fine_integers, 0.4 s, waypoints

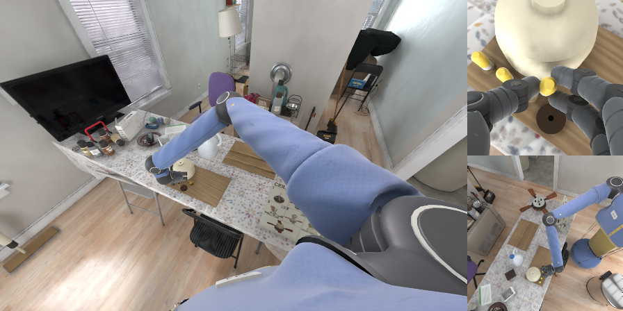R 848 54 847, 57 -17 -80, -28 -96 0, 8, tips 0 -16 176, 15 15 177, -15 15 179. Base. Head -23 46. Camera 133 -33 1699, 64 -27 -72, -39 -92 0
84811,5427,84732,28704,-4189,9536,845,0,-1579,17639,1517,1528,17734,-1517,1504,17858,0,0,0,-3994,7986

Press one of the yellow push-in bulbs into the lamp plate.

82051,-3819,87681,28739,-4037,9507,0,0,-575,17239,1517,832,17543,-1517,502,17559,-5,4,4,-3972,7990
